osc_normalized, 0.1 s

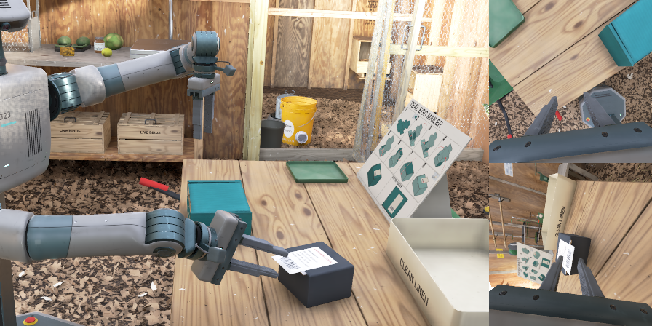R 907 -183 935, 60 68 -42, -28 -31 -91, 36. L 503 338 1011, 0 -1 -100, 0 -100 1, 64. Base. Camera 1197 -1180 1510, -33 88 -33, 93 36 5

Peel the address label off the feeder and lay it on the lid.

[0.026, 0.021, -0.012, 0.000, 0.000, 0.000, 0.44, 0.000, 0.000, 0.000, 0.000, 0.000, 0.000, 0.00, 0.000, 0.000, 0.000]
